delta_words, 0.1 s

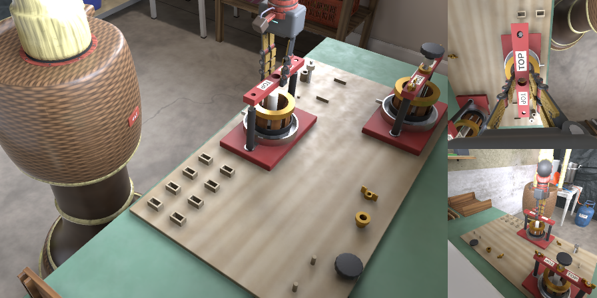R 125 568 858, 1 100 2, -80 -1 60, 31. Camera 1530, 0 69 73, 100 0 0

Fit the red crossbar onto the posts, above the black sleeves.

R down 5 near 1 tipaway 0 close 9
